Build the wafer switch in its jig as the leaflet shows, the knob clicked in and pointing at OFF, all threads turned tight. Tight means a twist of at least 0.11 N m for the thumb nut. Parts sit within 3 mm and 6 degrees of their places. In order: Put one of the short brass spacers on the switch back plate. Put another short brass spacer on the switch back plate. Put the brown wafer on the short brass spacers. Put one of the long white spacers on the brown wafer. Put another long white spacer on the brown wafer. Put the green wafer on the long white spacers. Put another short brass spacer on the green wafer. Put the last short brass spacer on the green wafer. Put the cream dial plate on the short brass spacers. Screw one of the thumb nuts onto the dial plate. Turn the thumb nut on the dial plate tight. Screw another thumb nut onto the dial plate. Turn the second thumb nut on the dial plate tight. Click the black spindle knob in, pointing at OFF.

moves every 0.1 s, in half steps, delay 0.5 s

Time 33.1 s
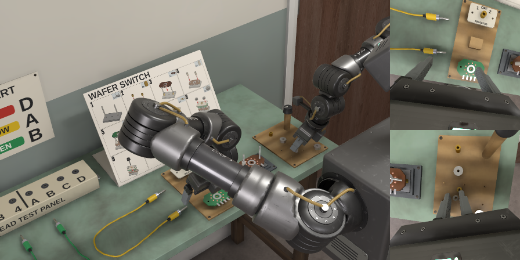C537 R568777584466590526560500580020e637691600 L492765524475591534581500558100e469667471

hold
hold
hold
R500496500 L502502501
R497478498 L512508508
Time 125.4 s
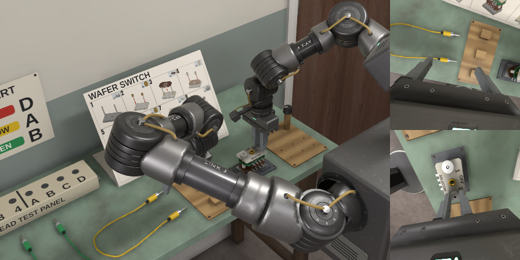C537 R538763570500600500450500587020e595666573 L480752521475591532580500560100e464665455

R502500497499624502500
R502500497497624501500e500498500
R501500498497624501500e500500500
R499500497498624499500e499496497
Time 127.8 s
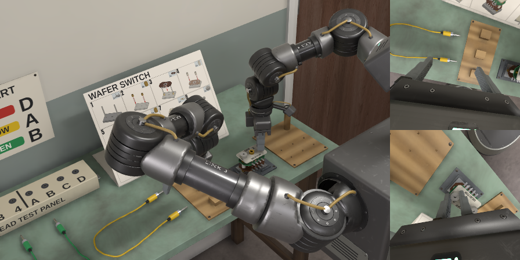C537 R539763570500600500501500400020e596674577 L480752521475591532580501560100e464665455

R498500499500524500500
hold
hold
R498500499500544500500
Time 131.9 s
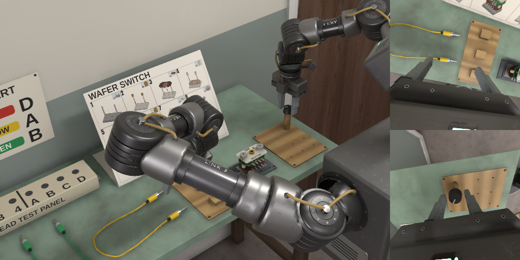C537 R566762615500600500565500424043e620671590 L480752521475591532580501560100e464665455

hold
hold
R500474500
R500446500
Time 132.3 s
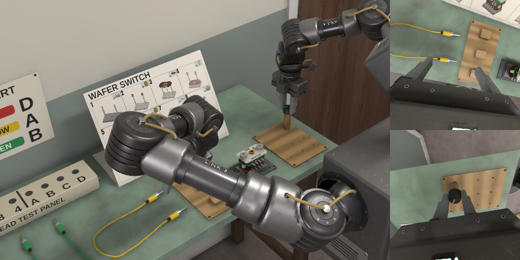C537 R566762614499600500565500424028e620671590 L480752521475591532580501560100e464665455

R500416500
R497410493
R483414475501506498500
R467432451501516498500
R449456427498536499500e467472470
R438476411498556499500e458482469
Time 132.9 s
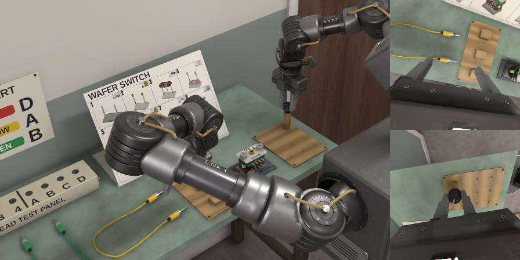C537 R566757615499600500565501424028e621668590 L480752522475591532580501560100e464665455

R432492402500568500500e451490466
R432498402500570500500e447492464
R432504402499570502500e445496463
R432506402499570502500e440498460
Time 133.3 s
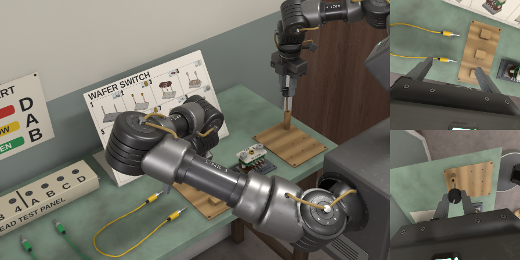C537 R563741610499600501562501421028e619659585 L480752521475591532580501560100e464665455

R435512401500570500500e438506456
R436514407500568500500e437516457
R446516421499550502500e446520466
R460514444499530502500
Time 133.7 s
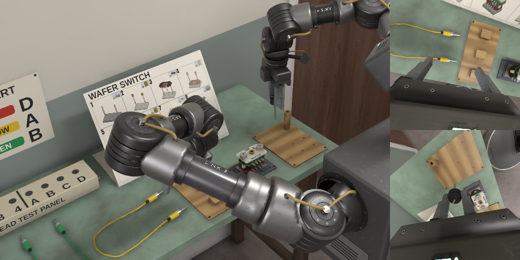C537 R550738592500600501525501403028e610656579 L480752521475591532580501560100e464665455

R481508471
R495502490500506500500
R500498500500502500500
R500500500
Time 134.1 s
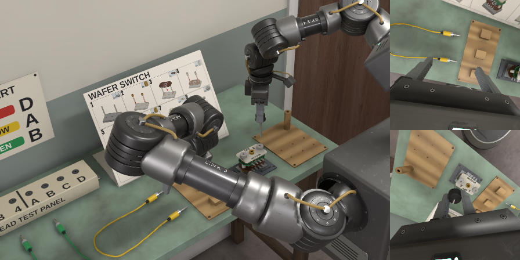C537 R537740573501600501479501402028e598657570 L480752521475591532580501560100e464665455

hold
R500502500
R500506500501498503500
R500512500501498506500
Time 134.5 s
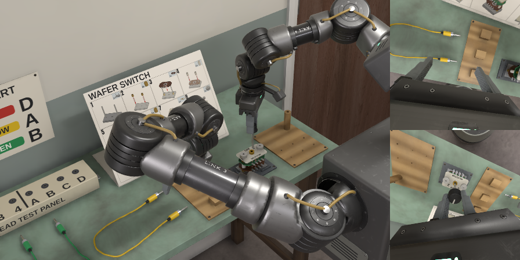C537 R532742565500600501466501406028e593659567 L480752521475591532580500560100e464665455

R501516498
R502518501
R502524501
R500532500
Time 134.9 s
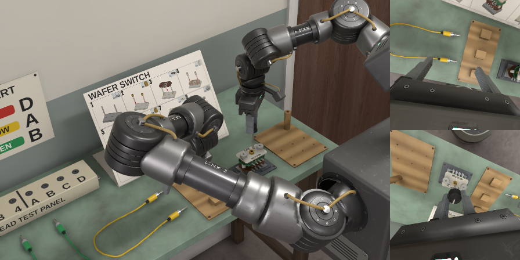C537 R532742565500600501465501406028e593659567 L480752521475591532580500560100e464665455

R501540498
R501544498
R501544498
R501542498
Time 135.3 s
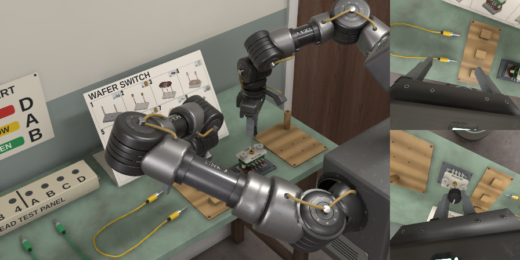C537 R532745565498600501466500406028e594661569 L480752521475591532580501560100e464665455

R501540498
R500530500
R500518500
hold
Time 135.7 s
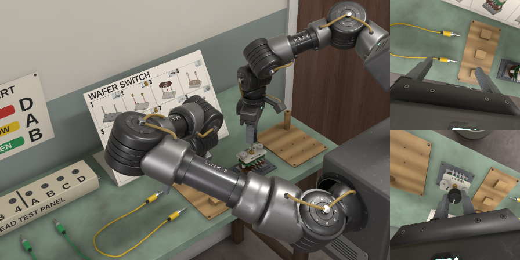C537 R532752565498600501466501406028e593666570 L480752521475591532580500560100e464665455

hold
hold
R503504499
R503510499e498500499
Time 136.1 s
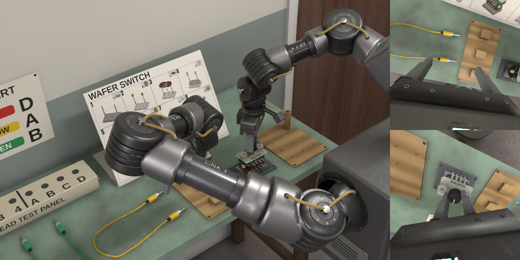C537 R532760565498600501466500406028e591671572 L480752521475591532580501560100e464665455

R500516500
R500518500
R500524500
R500530500
R500536500
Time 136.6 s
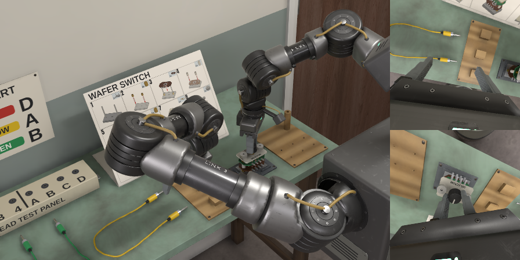C537 R532761565498600501466500406028e591672572 L480752521475591532580501560100e464665455

R500540500
R500540500
hold
hold
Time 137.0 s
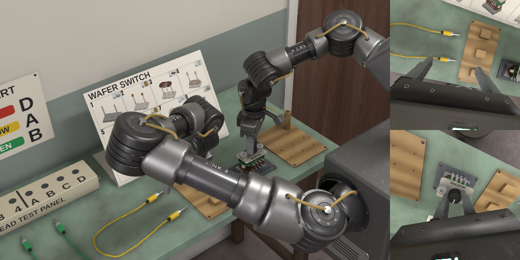C537 R532761565497600502465501406028e591671572 L481752521475591532580501560100e464665455

R501528498
R501516498
R501504498
R501494498
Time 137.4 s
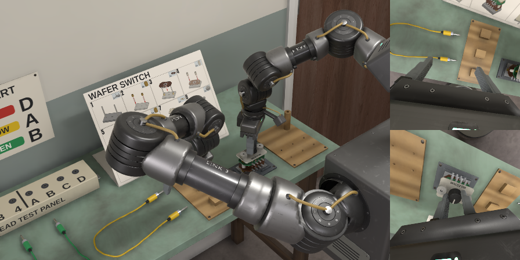C537 R532762565497600502465501406028e591672572 L481752521475591533580501560100e464665455

R501492498
hold
R501494498500500500500
hold
hold
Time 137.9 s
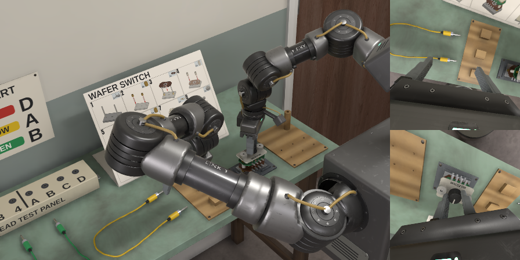C537 R532762565497600502465501406028e591672572 L480752521475591532580501560100e464665455

R500500500
R500504500
hold
R501502498500500500515
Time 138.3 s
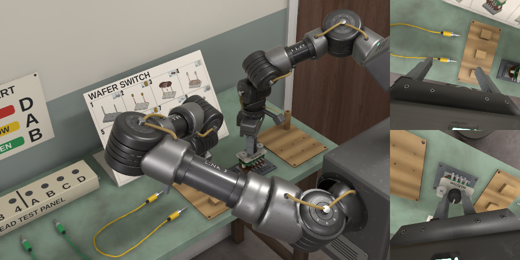C537 R532761565498600501466501406028e591671572 L480752521475591532580501560100e464665455

hold
hold
hold
R502498501500500500537
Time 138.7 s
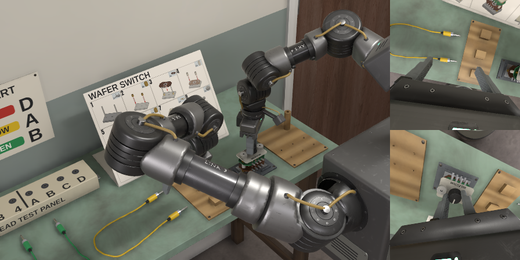C537 R532762565498600501466501406028e591672572 L480752521475591532580501560100e464665455

R502482501
R502462501501500503500
R510444504507496512500e536456514
R520438506512492522500e563444528
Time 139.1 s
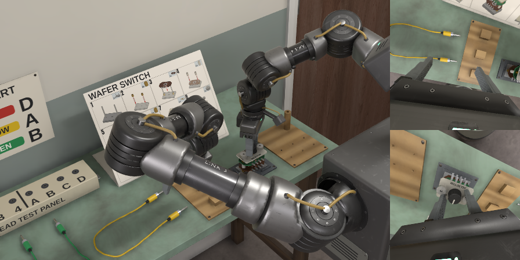C537 R532762565498600501466501406043e591672572 L480752521475591532580500560100e464665455

R535442508515488529500e580452542
R545450512515488529500e590460545
R552458515515488529500
R552464512514490526500
